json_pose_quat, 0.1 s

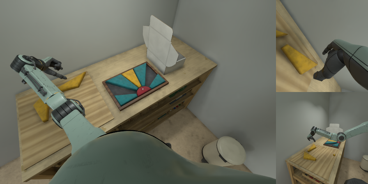R 800 326 155, 14 -47 -87, 96 30 0, 59, tips 19 3 149, 19 109 150, 8 52 89, -13 48 79. Base. Camera 100 -19 748, 56 -15 -82, -27 -96 0
{"arm": {"position": [0.800, 0.326, 0.155], "rotation": [0.205, 0.573, 0.778, -0.153], "gripper": 0.059, "thumb": [0.019, 0.003, 0.149], "index": [0.019, 0.109, 0.150], "middle": [0.008, 0.052, 0.089], "ring": [-0.013, 0.048, 0.079]}, "base": [0.000, 0.000, 0.000]}

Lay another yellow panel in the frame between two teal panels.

{"arm": {"position": [0.800, 0.327, 0.133], "gripper": 0.058, "thumb": [0.020, 0.003, 0.149]}}
